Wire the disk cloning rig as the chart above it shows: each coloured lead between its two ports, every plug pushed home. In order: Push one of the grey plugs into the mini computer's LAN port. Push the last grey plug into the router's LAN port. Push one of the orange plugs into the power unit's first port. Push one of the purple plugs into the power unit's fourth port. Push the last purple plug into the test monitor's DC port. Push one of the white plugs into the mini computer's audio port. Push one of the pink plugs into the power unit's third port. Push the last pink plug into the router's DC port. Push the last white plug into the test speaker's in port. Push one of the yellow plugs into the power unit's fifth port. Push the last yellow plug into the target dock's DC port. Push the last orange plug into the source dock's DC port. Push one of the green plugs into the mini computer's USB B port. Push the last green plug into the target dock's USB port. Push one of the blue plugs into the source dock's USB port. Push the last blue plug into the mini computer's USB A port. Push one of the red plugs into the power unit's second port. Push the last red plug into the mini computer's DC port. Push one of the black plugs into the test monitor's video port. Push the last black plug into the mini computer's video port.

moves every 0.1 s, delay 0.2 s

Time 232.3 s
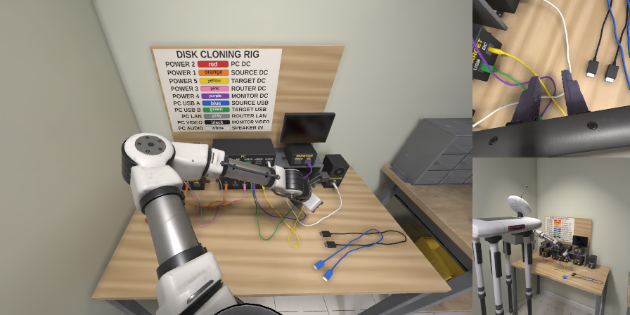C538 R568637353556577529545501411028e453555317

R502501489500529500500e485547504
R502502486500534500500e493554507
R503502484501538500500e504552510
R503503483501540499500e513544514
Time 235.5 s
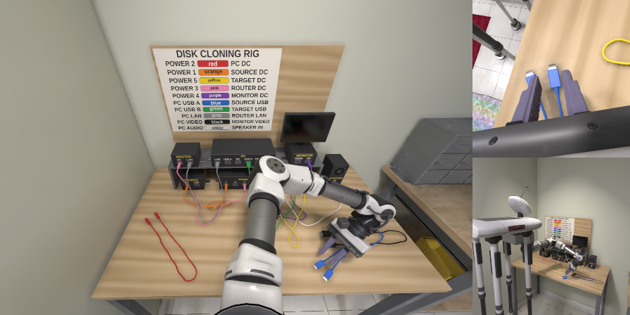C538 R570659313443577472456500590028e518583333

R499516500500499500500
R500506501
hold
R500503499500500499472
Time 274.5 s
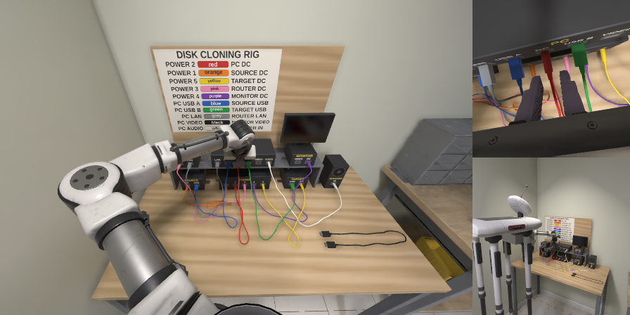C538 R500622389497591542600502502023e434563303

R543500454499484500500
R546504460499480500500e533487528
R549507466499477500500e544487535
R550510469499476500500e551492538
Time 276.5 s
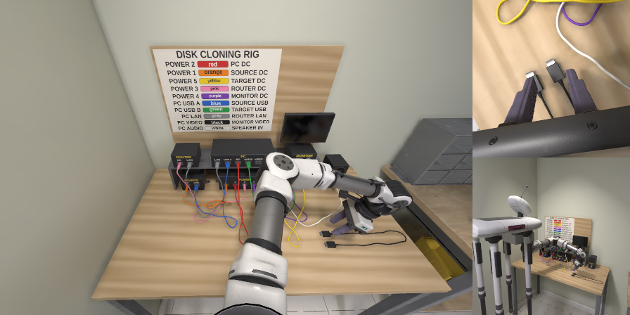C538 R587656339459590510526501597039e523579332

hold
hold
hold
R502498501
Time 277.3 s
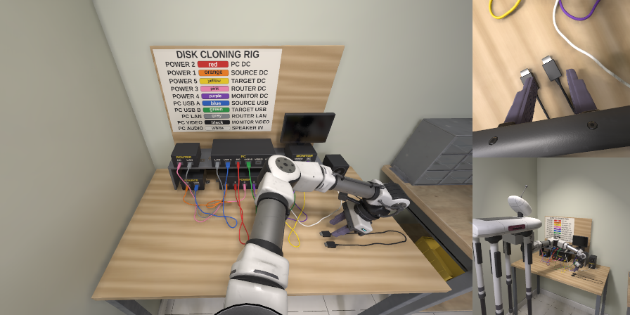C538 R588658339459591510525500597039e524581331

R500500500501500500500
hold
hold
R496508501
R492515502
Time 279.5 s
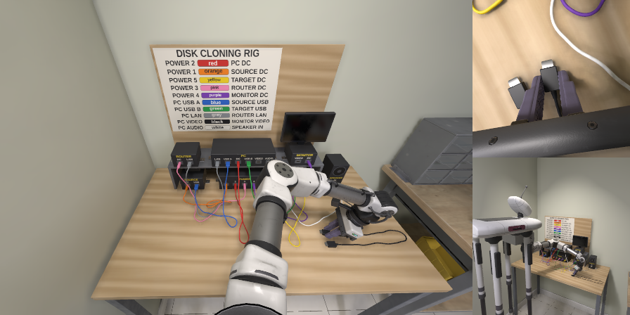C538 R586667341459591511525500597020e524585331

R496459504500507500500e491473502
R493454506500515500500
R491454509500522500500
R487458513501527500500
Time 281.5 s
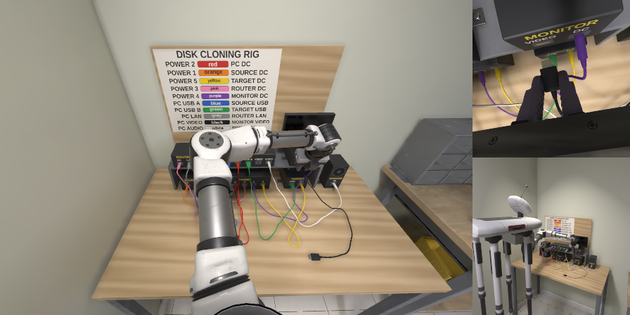C538 R565625389499591542600500502020e482562331

hold
hold
hold
R500501505
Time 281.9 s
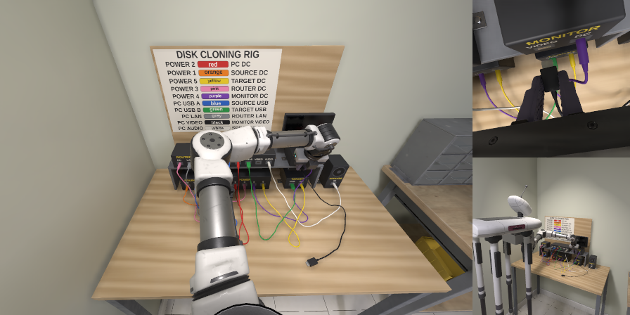C538 R565625390499591542600500502020e482562331

R500501510501501501500
R500502512
R501501510501500501500
R500500509
R500500509
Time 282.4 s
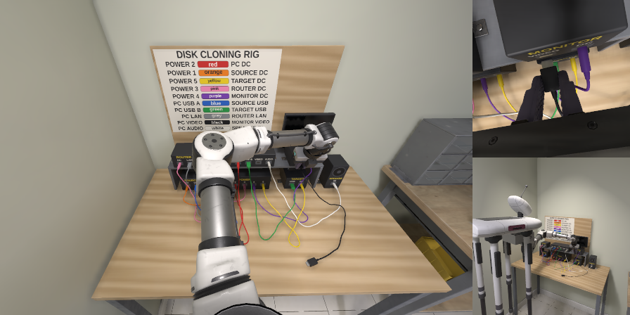C538 R565626393498590543600501501020e483563331

R499500511
R500500513
R500500511
R500500508
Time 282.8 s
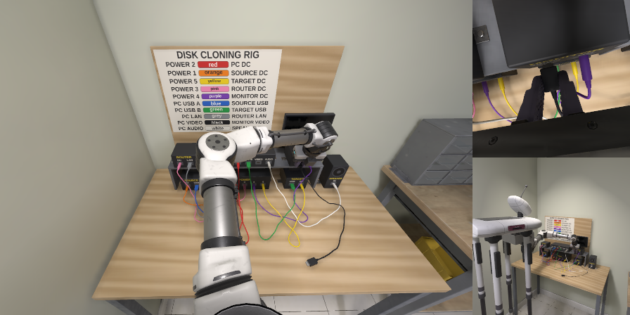C538 R565626395497591542600502502020e485564332

hold
hold
R500500503
R500500500503500499512e496495498
R500500499
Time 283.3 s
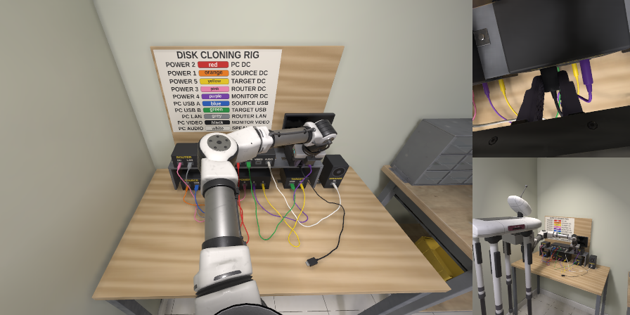C538 R565626397497591541600502502020e486565332

R500500499501500500500
hold
hold
hold
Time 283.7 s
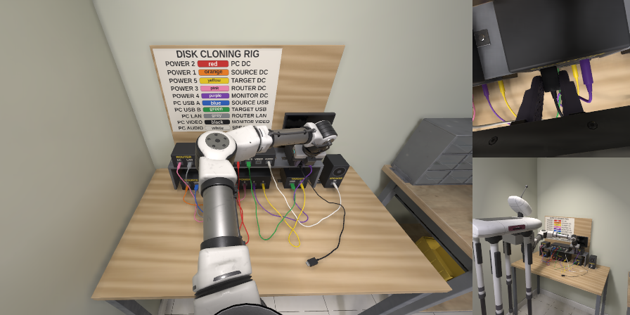C538 R565626396498590543600502502028e485563331

R500498499
R500492493
R500486485
R500485474500501500500
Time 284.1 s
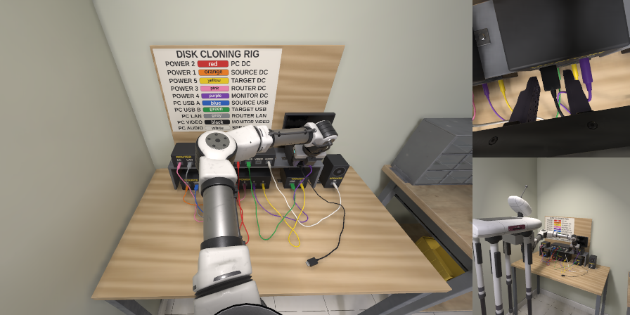C538 R565625396498590543600502502032e485563331

R501487465500504500500e487486494
R502492461500513500500e479488492
R501494462500522500500e473493491
R501497466500530500500e468501491
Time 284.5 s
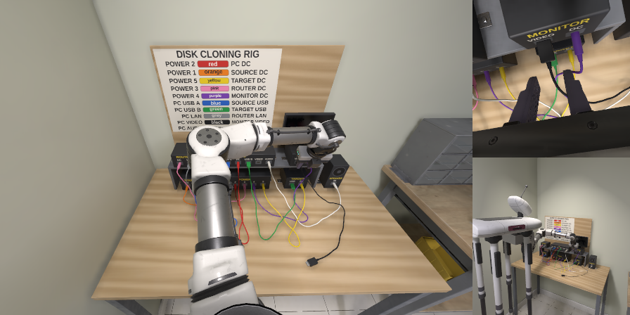C538 R565620385499590543600502498032e481559330

R501498471500535500500e468506491
R501500475500538500500e469510491
R501501477500538500500e472514492
R501502479500538499500e475517493
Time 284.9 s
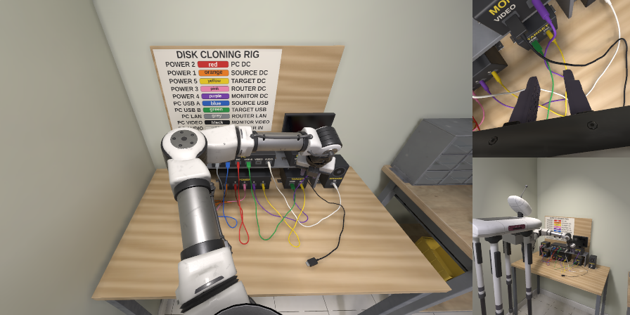C538 R566619371517590540590502457032e470558326

R501503480500539499500e478520494
R501504480500539500500e484520496
R502504480500539500500e488523498
R501505481500539500500e493523500
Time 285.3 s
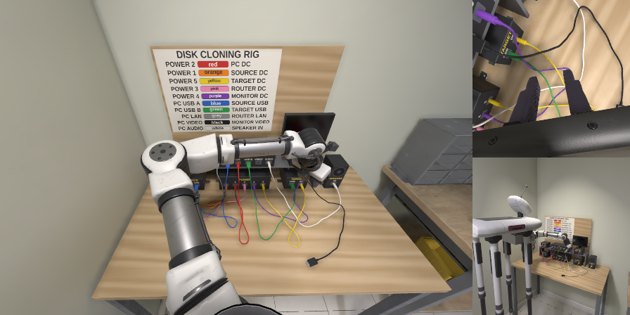C538 R566620363535590525555501417032e459564323

R501505481500539500500e498523502
R501506481501539500500e503523504
R502507481501539500500e508521506
R502507481500539500500e511519507
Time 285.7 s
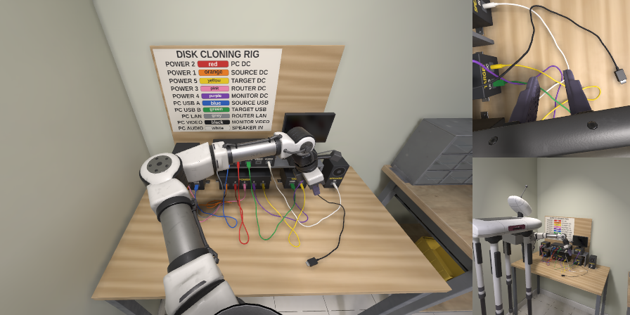C538 R567621356542590506512501401032e456573323

R501508481500538500500e514516508
R501509481500538500500e518513509
R501510481501539500500e520512509
R501509482501539500500e524510510
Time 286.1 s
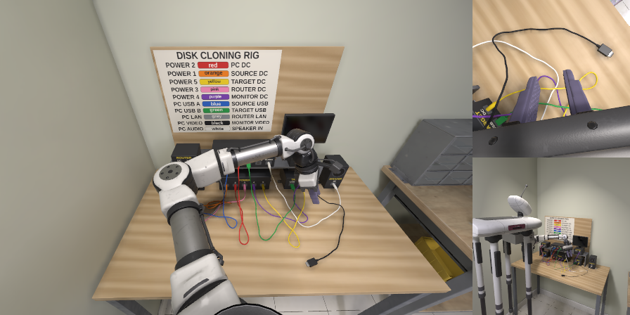C538 R567625347538590481453501412032e460581325

R501510482501539500500e523506509
R501512482501538501500e525505509
R501512483501538500500e528506509
R501512483500538500500e528505508
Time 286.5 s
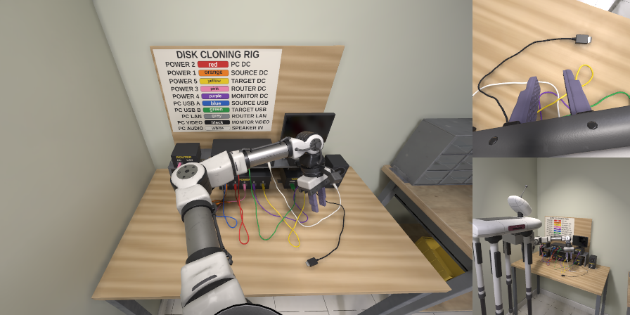C538 R568629340523590464414501448032e468585329

R500512483500539500500e527502507
R500513483501539500500e527503506
R501513484501539500500e528493506
R501514484501538500500e526486505
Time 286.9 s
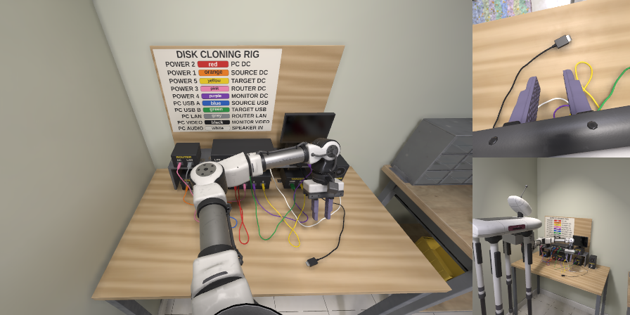C538 R568633333501590457400501500032e479586332

R500514485501538500500e526482505
R500514484501538500500e526483503
R500516484501539500500e525488502
R500519484501538500500e521495501
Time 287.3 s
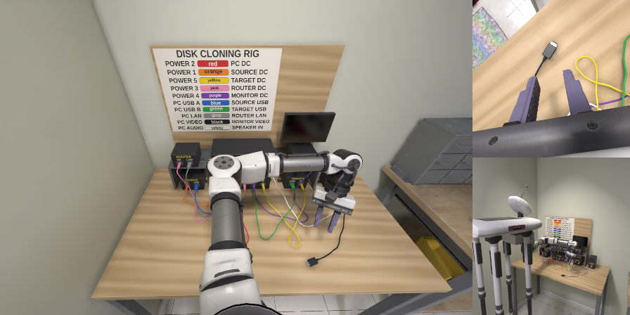C538 R568639327479591464414500551032e489583334

R499523483500536500500e521492501
R498526483500531500500e519493500
R497528483501526500500e514499500
R495530486500516500500
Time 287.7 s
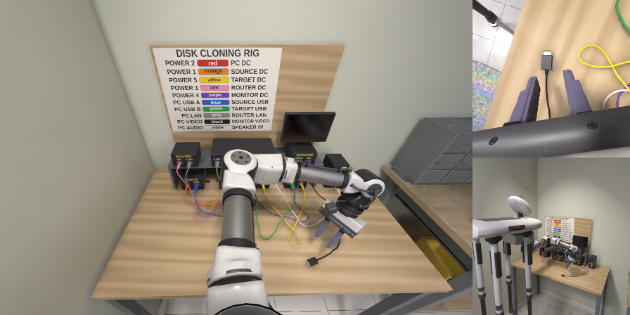C538 R568645321465591477445500584032e499578334

R496523492500507499500
R497514497
hold
R500501500500500500500
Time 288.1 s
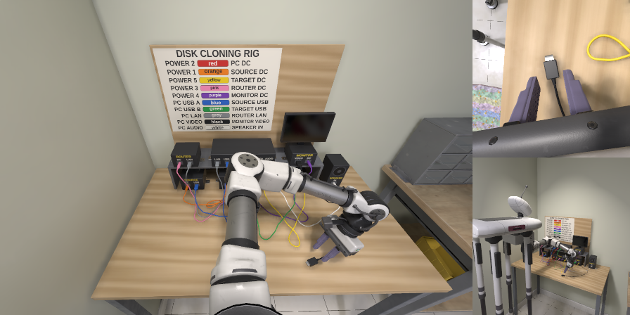C538 R566657315460591487468500595032e502581334

hold
hold
R496507499
R493515497
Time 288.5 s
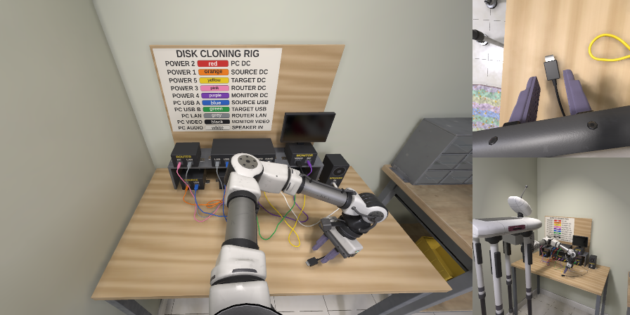C538 R566657315460591487468500595032e502582335

R493521497
R496522499500501500500e500508500
R498519500
R500514500
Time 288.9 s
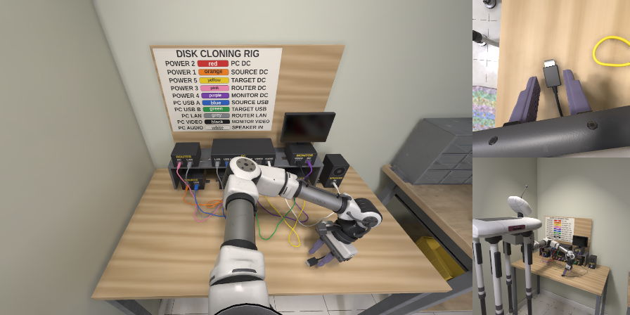C538 R564662315460591487468500595032e501584335

R501507500
hold
hold
R500502500500500500468
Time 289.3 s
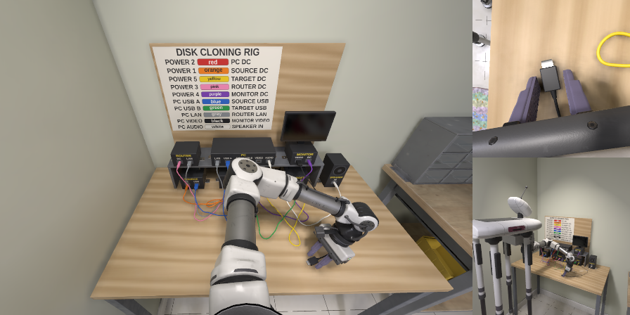C538 R563666315460591487469500595032e501585335

hold
hold
hold
hold
hold
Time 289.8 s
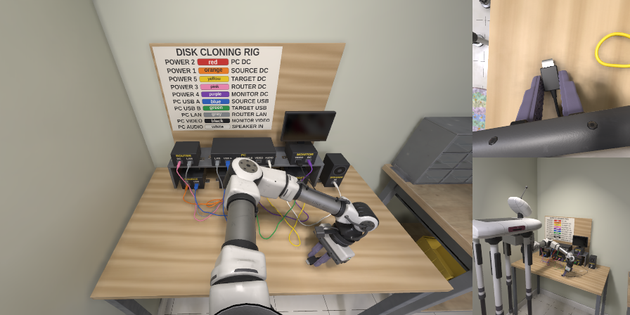C538 R563666315460591488469499595021e502585335

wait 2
R500493499
R500482499499499500500
R498469502499495500500
R495462504499489500500
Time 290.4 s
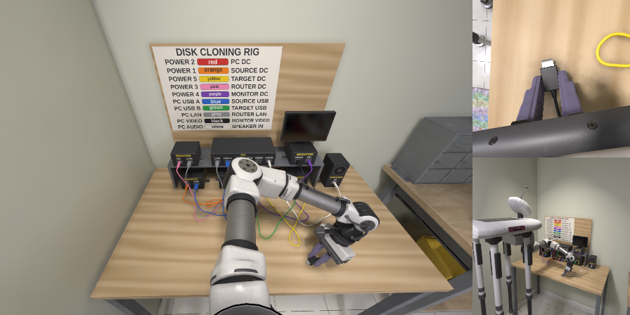C538 R563665315460591488469499595020e501585335

R492461508500479500500e477480499
R490464510500470501500e474481498
R490469512500465501500e468483496
R489475512499463500500e465489494
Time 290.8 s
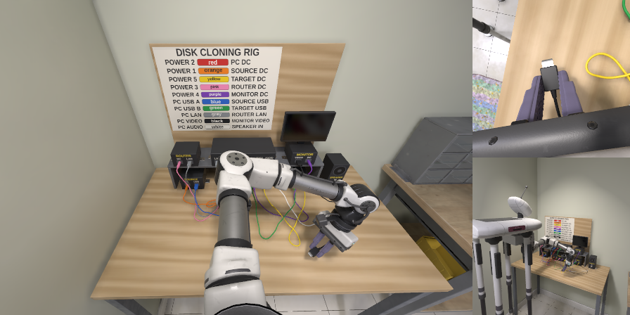C538 R562652316463591481455500590020e495579334

R489480512499462500500e464492493
R489480513499461500500e465492492
R489483513499461501500e463492490
R488485514500461500500e464493488
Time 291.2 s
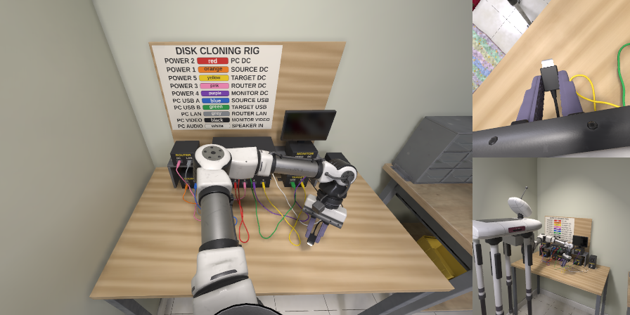C538 R557640321479591464414500551020e482573332

R488486514500462500500e463493486
R488486515500462500500e463492484
R488486515499462500500e464489482
R487487516499461500500e463488479
